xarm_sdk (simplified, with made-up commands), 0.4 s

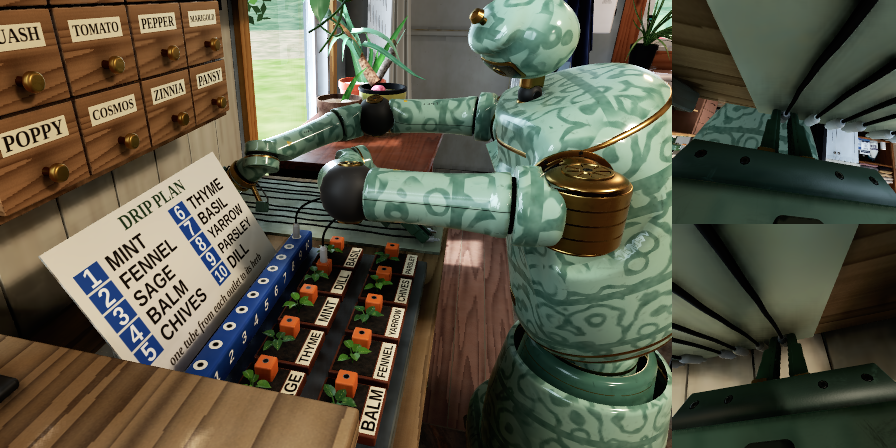R 862 -130 -7, 73 -6 -68, 8 100 0, 11. L 351 -77 -6, -74 10 -67, -15 -99 1, 11. Base. Camera 381 845 463, 15 -88 -44, -99 -17 -1
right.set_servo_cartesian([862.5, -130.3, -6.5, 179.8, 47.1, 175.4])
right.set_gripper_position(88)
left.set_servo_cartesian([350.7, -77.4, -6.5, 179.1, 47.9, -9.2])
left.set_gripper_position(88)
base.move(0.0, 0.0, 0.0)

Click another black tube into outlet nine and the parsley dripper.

right.set_servo_cartesian([834.1, -126.0, 17.7, 178.9, 46.9, 174.5])
right.set_gripper_position(0)
left.set_servo_cartesian([356.8, -78.4, 50.4, 176.9, 41.7, -14.3])
left.set_gripper_position(0)
base.move(0.2, -0.1, 0.0)
